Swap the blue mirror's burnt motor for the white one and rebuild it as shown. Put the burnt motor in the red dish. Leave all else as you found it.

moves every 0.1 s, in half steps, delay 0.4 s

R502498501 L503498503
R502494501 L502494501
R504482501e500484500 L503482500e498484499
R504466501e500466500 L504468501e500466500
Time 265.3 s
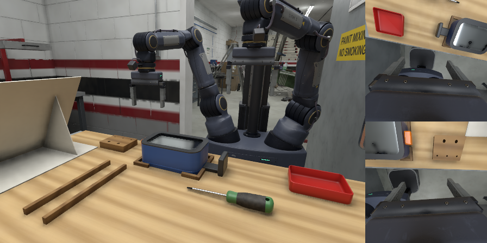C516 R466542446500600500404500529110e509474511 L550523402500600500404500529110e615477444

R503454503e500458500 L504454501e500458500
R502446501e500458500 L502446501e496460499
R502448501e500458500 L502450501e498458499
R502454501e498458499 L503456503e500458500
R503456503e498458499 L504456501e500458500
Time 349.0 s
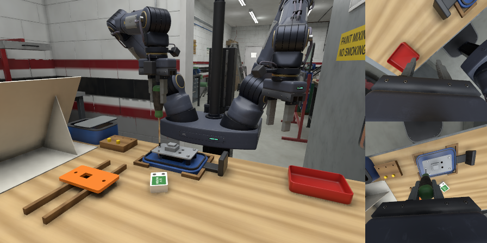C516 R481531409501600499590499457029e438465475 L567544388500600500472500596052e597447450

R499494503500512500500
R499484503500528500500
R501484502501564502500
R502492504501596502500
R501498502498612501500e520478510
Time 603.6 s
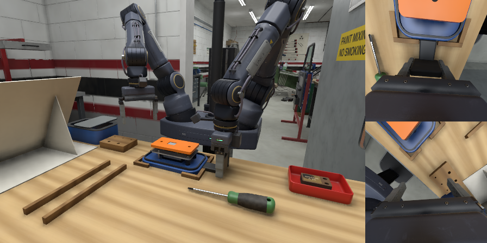C516 R458555438501600499410500456110e445453501 L531578387500600500541500591064e573460415

R421498539501536502500
R419498540500538500500
R421498539500536500500
R421498539501536502500
R421498539501536502500
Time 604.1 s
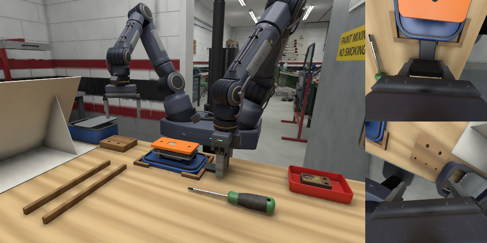C516 R438554451500600500401500490110e450450512 L531578387500600500541500591064e573460415

R423498538501536502500
R423498538501536502500
R439500531500530500500
R470500516
hold
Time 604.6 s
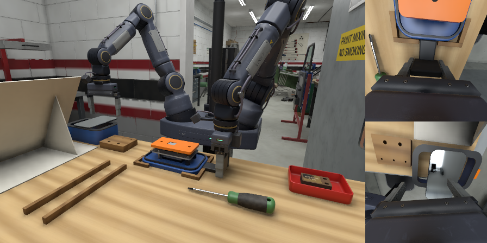C516 R416554461500600500403500524110e451450515 L531578387500600500541500591064e573460415

hold
hold
hold
hold
R503498501
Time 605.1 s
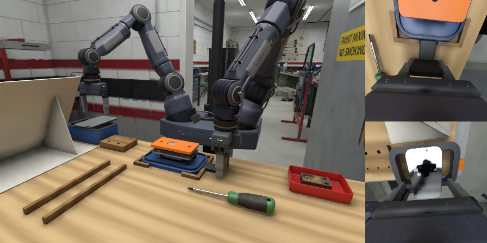C516 R406554466501600500408501540110e448451514 L531578387500600500541500591064e573460415

R504498500
hold
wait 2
R502518499
R501538497501498502500
R499540498
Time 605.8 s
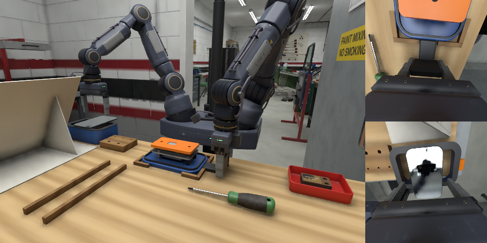C516 R406554466500600500408500540110e449451514 L531578387500600500541500591064e573460415

R501532502
R502526504
R503524501e484510499
R502514499
R501504502
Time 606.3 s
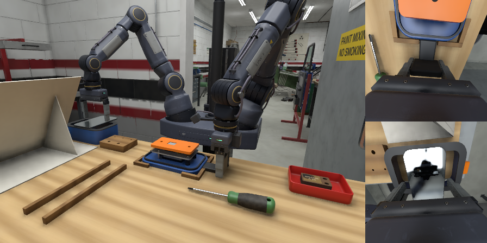C516 R406561465500600500408500539110e445452512 L531578387500600500541500591064e573460415

hold
R503498501500500500460
R503498501500500500460
R503500501500500500460
R501500502
R501500502500500500490
R501500502500500500490
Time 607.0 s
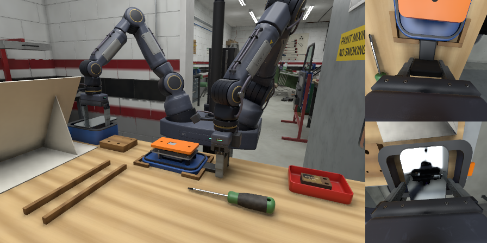C516 R406566465500600500408500539110e442454511 L531578387500600500541500591064e574461415

R501500502500500500490
hold
hold
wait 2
R508462498
R518432496500494500500
